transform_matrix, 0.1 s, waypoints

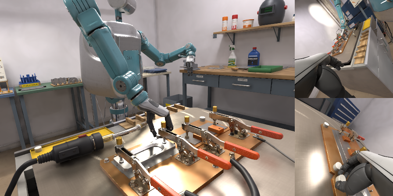R 452 -432 830, 0 0 -100, 98 21 0, 14, tips 15 32 124, 24 59 124, 6 63 125. L 424 284 954, 4 -17 -98, -24 96 -18, 96, tips 15 12 123, 21 -106 124, 4 -106 125. Base. Camera 671 -1003 1119, -40 88 -24, 92 40 -6
right matrix: -0.215 0.977 0.003 0.452 0.977 0.215 0.000 -0.432 -0.001 0.003 -1.000 0.830; gripper: 0.014; thumb: 0.015 0.032 0.124; index: 0.024 0.059 0.124; middle: 0.006 0.063 0.125
left matrix: -0.971 -0.236 0.042 0.424 -0.239 0.956 -0.171 0.284 0.000 -0.177 -0.984 0.954; gripper: 0.096; thumb: 0.015 0.012 0.123; index: 0.021 -0.106 0.124; middle: 0.004 -0.106 0.125
base: 0.000 0.000 0.000

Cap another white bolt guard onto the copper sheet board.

right matrix: -0.225 0.974 0.000 0.452 0.974 0.225 0.001 -0.432 0.001 0.000 -1.000 0.820; gripper: 0.000; thumb: 0.016 0.058 0.114; index: 0.022 0.051 0.121; middle: 0.006 0.051 0.120
left matrix: -0.971 -0.236 0.045 0.424 -0.240 0.956 -0.170 0.284 -0.002 -0.176 -0.984 0.955
